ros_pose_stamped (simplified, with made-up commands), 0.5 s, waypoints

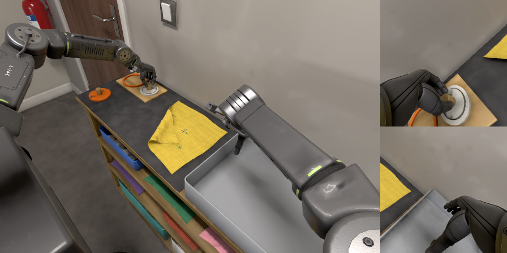R 557 -113 961, 0 0 -100, 100 0 0, 81, tips 13 -10 103, 18 89 104, 3 90 105, -11 90 102, -24 88 86. L 634 436 855, 0 0 -100, -100 0 0, 20, tips 13 -24 104, 17 -54 105, 3 -58 105, -10 -51 102, -23 -53 92. Base. Camera 154 -286 1402, 52 50 -69, 71 -71 1
right_pose: {position: {x: 0.5571, y: -0.1133, z: 0.9615}, orientation: {x: -0.707, y: -0.707, z: 0.001, w: 0.000}}
right_gripper: {position: 0.0806}
right_thumb: {thumb_x: 0.0125, thumb_y: -0.0103, thumb_z: 0.1033}
right_index: {index_x: 0.0178, index_y: 0.0890, index_z: 0.1043}
right_middle: {middle_x: 0.0033, middle_y: 0.0896, middle_z: 0.1053}
right_ring: {ring_x: -0.0106, ring_y: 0.0899, ring_z: 0.1022}
right_little: {little_x: -0.0237, little_y: 0.0878, little_z: 0.0858}
left_pose: {position: {x: 0.6336, y: 0.4364, z: 0.8546}, orientation: {x: -0.708, y: 0.707, z: 0.000, w: 0.002}}
left_gripper: {position: 0.0195}
left_thumb: {thumb_x: 0.0132, thumb_y: -0.0240, thumb_z: 0.1044}
left_index: {index_x: 0.0173, index_y: -0.0544, index_z: 0.1052}
left_middle: {middle_x: 0.0028, middle_y: -0.0577, middle_z: 0.1055}
left_ring: {ring_x: -0.0104, ring_y: -0.0507, ring_z: 0.1023}
left_little: {little_x: -0.0229, little_y: -0.0527, little_z: 0.0916}
base: {forward: 0.0000, left: 0.0000, turn_left: 0.000}

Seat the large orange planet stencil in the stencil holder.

right_pose: {position: {x: 0.5568, y: -0.1136, z: 0.9616}, orientation: {x: -0.707, y: -0.707, z: 0.000, w: 0.000}}
left_pose: {position: {x: 0.5764, y: 0.4824, z: 0.8915}, orientation: {x: -0.708, y: 0.707, z: 0.000, w: 0.002}}
left_gripper: {position: 0.0508}
left_thumb: {thumb_x: 0.0131, thumb_y: -0.0075, thumb_z: 0.1045}
left_index: {index_x: 0.0173, index_y: -0.0707, index_z: 0.1052}
left_middle: {middle_x: 0.0036, middle_y: -0.0711, middle_z: 0.1055}
left_ring: {ring_x: -0.0104, ring_y: -0.0712, ring_z: 0.1024}
left_little: {little_x: -0.0231, little_y: -0.0713, little_z: 0.0917}
base: {forward: 0.0001, left: 0.0000, turn_left: 0.000}
